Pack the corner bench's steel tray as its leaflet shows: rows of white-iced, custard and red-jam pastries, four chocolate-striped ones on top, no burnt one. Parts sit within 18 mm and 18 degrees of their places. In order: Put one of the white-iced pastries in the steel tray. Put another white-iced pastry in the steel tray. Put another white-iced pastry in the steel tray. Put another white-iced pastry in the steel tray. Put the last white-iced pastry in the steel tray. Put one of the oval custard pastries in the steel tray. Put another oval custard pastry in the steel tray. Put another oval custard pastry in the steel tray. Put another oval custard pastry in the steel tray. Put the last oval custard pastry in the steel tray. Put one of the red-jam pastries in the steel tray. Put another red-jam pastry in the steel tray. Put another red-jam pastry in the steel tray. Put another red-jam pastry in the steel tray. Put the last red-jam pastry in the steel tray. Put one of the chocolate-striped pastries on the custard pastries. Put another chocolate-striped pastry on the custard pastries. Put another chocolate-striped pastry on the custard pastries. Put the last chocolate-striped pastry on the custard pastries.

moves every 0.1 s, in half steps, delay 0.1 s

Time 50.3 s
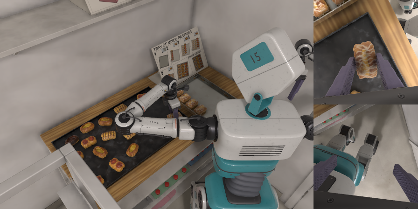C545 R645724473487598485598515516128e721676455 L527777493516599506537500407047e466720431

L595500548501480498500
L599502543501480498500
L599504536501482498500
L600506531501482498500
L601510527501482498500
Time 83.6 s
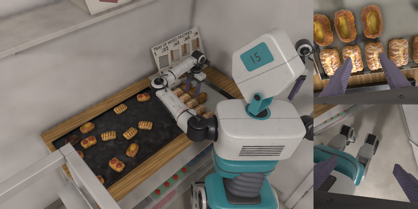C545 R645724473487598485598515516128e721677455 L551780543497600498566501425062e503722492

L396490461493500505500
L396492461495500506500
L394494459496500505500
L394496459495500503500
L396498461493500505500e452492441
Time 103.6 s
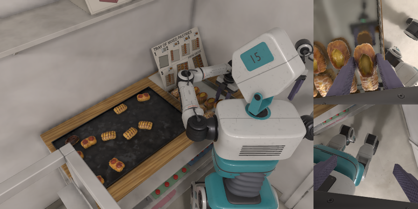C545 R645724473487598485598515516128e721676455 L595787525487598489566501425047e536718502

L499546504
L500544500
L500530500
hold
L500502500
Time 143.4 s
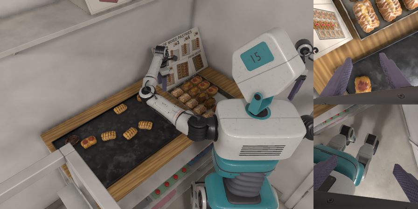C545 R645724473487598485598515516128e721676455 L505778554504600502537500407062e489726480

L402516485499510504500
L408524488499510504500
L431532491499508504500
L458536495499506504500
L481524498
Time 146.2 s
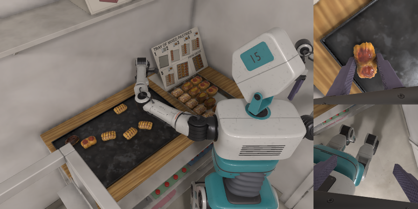C545 R645724473487598485598515516128e721676455 L478794550500600500527500404047e485730475

L533432501500496500500
L563442501500492500500
L590460503500490500500
L604476504498490499500
L607486504498490499500
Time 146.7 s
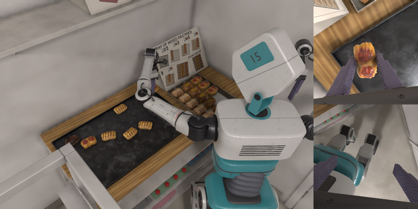C545 R645724473487598485598515516128e721676455 L494780551500600500534500406047e485725477

L608490502500490500500
L608492502500488500500
L607494504498488499500
L607496504498490499500
L608498502500490497500
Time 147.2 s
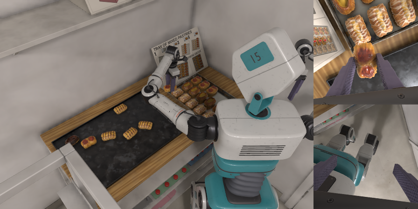C545 R645724473487598485598515516128e721676455 L523777552500600500543500410047e493726484

L608498502501490498500
L607498504500490500500
L609500505500490500500
L609500505498490499500e562490531
L607502504500490497500e562486529
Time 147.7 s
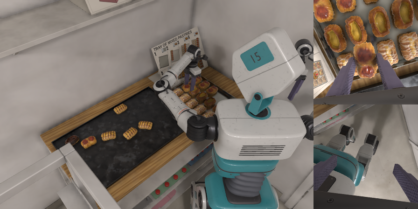C545 R645724473487598485598515516128e721676455 L553777552500600500552500415047e507727493

L607502504501490498500
L607504504500490500500
L607508504500490500500
L607510504501490498500
L603516503501490498500
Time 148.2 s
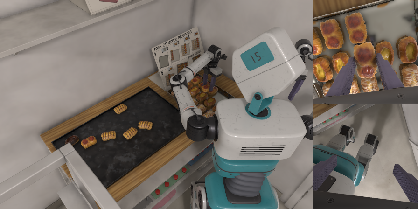C545 R645724473487598485598515516128e721676455 L583778553500600499560499420047e528724501

L596522502501490498500
L573530502503492500500
L544534502502494501500
L520524501
L507508501
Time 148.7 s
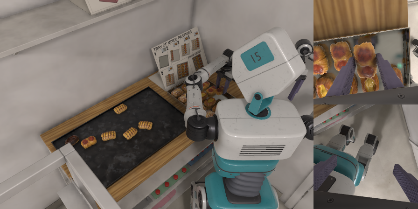C545 R645724473487598485598515516128e721676455 L602786554500600499566500425047e548726502

L500500500501500498500
hold
hold
L499524502
L499548502
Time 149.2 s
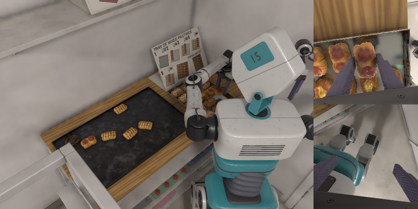C545 R645724473487598485598515516128e721676455 L602786554500600500566500425047e548726502

L500552500
L500538500
L500520500
hold
L502500501
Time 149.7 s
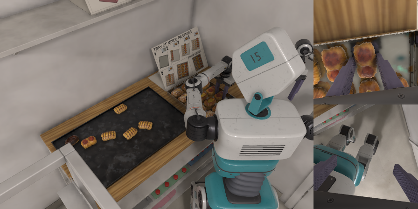C545 R645724473487598485598515516128e721676455 L602796554500600500566500425047e548731502

hold
hold
L500500500500500500515
hold
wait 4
L500498500
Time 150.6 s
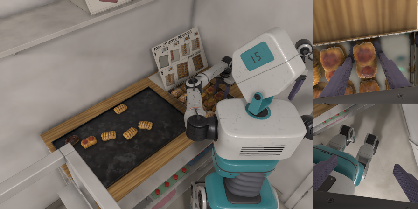C545 R645724473487598485598515516128e721676455 L602796554500600500566500425062e548731502

L498474499
L495446496
L468438485502502501500
L437446470
L413460461
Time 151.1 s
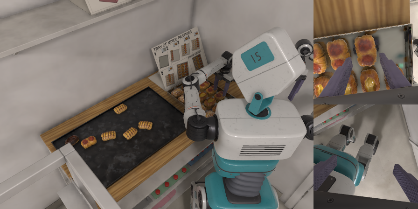C545 R645724473487598485598516516128e721676455 L598786552500600501565501424062e544727502

L405474455498502499500
L402484453
L401488451497502500500e400498469
L399492453e399488460
L401494451
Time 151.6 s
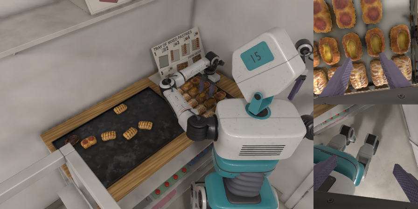C545 R645724473487598485598516516128e721676455 L572780540501600502564501423062e515727497

L401494451497502500500
L399494453
L399498453496502502500
L401498451
L401498451499502502500
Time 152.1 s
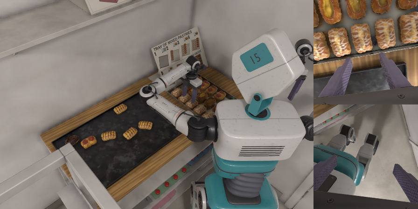C545 R645724473487598485598515516128e721677455 L545778527500600501563500422062e490726481

L401498454
L401498454
L401498454497502500500
L402500453
L402500453499502502500e464482407
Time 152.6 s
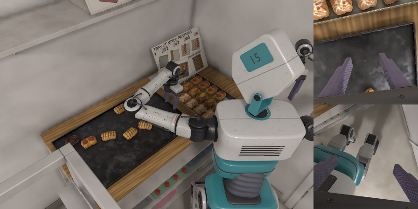C545 R645724473487598485598516516128e721677455 L518777514501600501562500421062e473725458

L401500454
L402500455499502502500
L402500455
L401500454
L402500453500502500500
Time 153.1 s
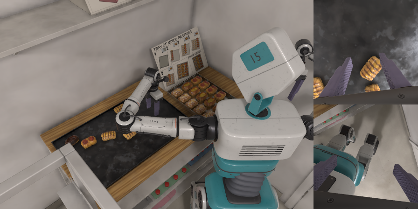C545 R645724473487598485598515516128e721676455 L491778502500600500561500420062e466720434

L402500453
L401502454499502502500
L401502454
L401502454
L402502453
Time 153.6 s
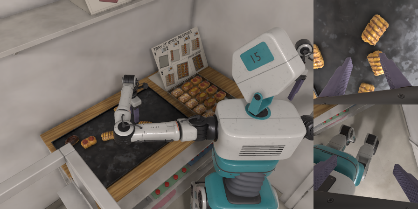C545 R645724473487598485598515516128e721676455 L464778489501600500559500419062e466715415

L402504455500502503500
L401504454e503502480
L401506454500502500500e503504487
L401506454500502500500
L402508453
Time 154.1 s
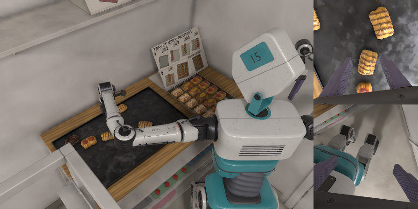C545 R645724473487598485598515516128e721676455 L437779476501600501558500419062e468714408

L402510455500502503500
L406514458
L410520459499502502500
L427526467
L448530479
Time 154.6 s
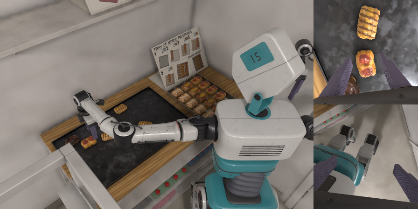C545 R645724473487598485598515516128e721676455 L412783464501600500557500418062e467714412

L472522490
L490510497
L500502500500500503500
hold
L500500500
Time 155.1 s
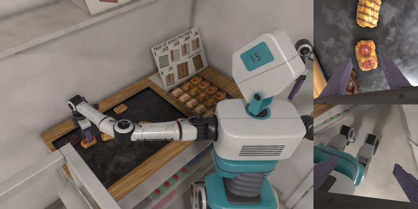C545 R645724473487598485598515516128e721676455 L407787462500600500557500418062e466716416

hold
L500520500500498500500
L500544497498496499500
L498550499
L500538500
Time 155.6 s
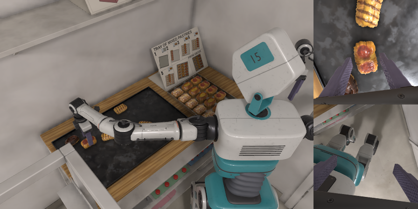C545 R645724473487598485598515516128e721676455 L407793461500600500558499419062e466716416

L500520500
hold
L500502500
hold
L500500500500500500484
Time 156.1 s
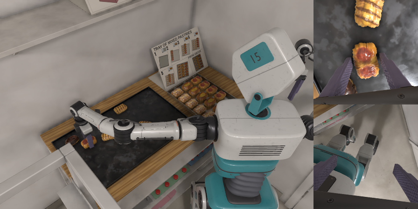C545 R645724473487598485598515516128e721676455 L407797461500600500558500419062e466717417

hold
hold
hold
hold
hold
hold
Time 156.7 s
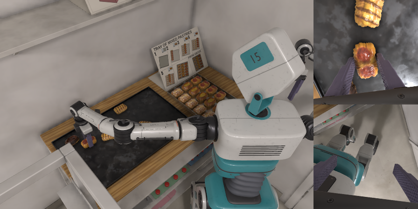C545 R645724473487598485598515516128e721676455 L407797461500600500558499419049e466717418

hold
L500480500502500501490
L504458501
L518442507e502494478
L536438513500498500500e504498470
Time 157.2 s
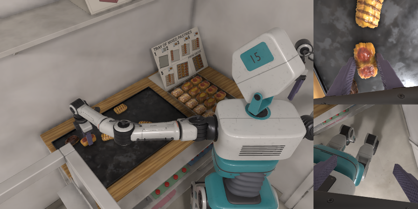C545 R645724473487598485598515516128e721676455 L407791462500600500558501419046e466716416

L564450526500498500503e507494462
L588468534e507486465
L599480536e507486472
L601486537498498499500e505492481
L603492538e504500485
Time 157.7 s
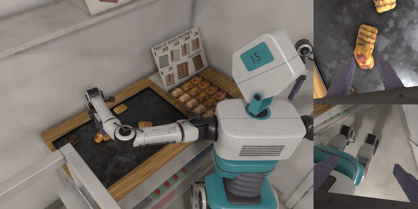C545 R645724473487598485598515516128e721676455 L428780470499600500559501419048e468713406

L603494541
L601496540500498497500
L604496539
L604498539
L601498540
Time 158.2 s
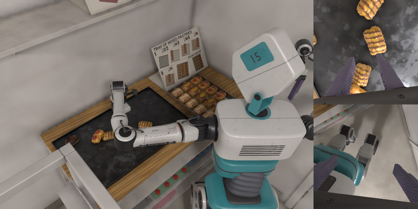C545 R645724473487598485598515516128e721676455 L456779480498600500560501420048e468713406

L601498540500498497500
L601498540
L601498540
L601500540501498498500
L603500538
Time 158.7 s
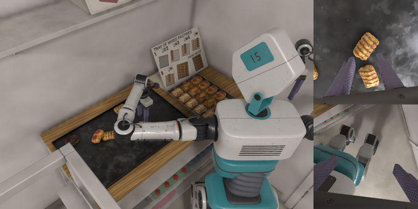C545 R645724473487598485598515516128e721676455 L483778491499600500561501421048e466715417

L601500540
L601500540
L601500540500498497500e510522593
L601500540e519518595
L601500540
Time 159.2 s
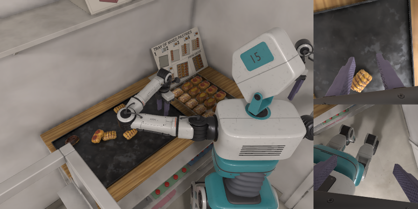C545 R645724473487598485598515516128e721676455 L511778502499600500563500422048e467722440

L601502540
L600502539500498500500
L600502539
L601502540
L601502540501498498500
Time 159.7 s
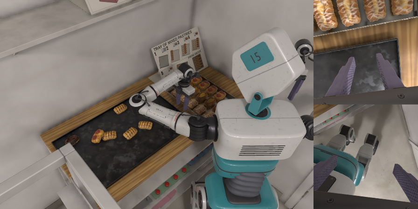C545 R645724473487598485598515516128e721676455 L539778513499600499563500423048e478727467

L603502538e570498576
L603502538e572478570
L601504540e577480564
L598504540501498498500e580490556
L600506539e585496550
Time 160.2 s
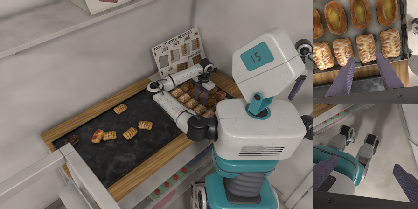C545 R645724473487598485598515516128e721676455 L566779524499600499564500423048e499725489

L601506540e590500544
L601506540
L601508540501498498500
L600512541
L597516539
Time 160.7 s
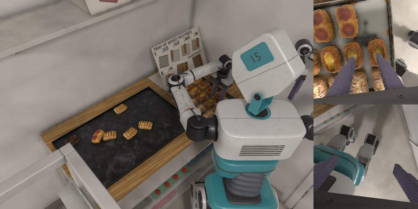C545 R645724473487598485598515516128e721676455 L594781534499600499565500424048e525724500

L589520535
L569526529503498500500
L547530522
L523522510
L506508505
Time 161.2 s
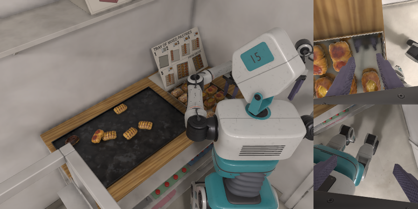C545 R645724473487598485598515516128e721676455 L613787542499600499566500425048e549725502

hold
hold
hold
hold
L485476493498498499524
L464454487498496499500
